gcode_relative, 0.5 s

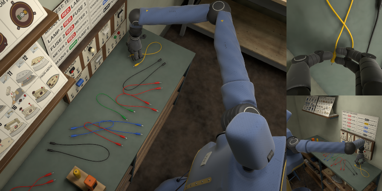R 728 -668 30, 1 0 -100, -81 58 -1, 5, tips 0 -15 158, 15 12 160, -15 12 160. Base. Camera 353 367 1489, 12 -47 -87, -92 -37 7

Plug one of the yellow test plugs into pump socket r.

G91 G1 X0.3 Y-0.2 Z-0.4 A0.0 B0.0 C0.0 S0.0
